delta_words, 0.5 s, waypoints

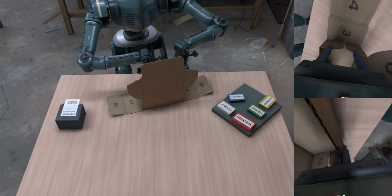R 32 1065 1167, 46 88 13, -25 -1 97, 3. L 115 1027 1116, 0 100 1, 25 1 -97, 68. Base. Camera 1896, -5 72 69, 100 6 0

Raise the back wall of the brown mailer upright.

R left 2 up 11 tipaway 0 open 13 L right 2 down 8 near 3 tipaway 0 close 1 B500500500
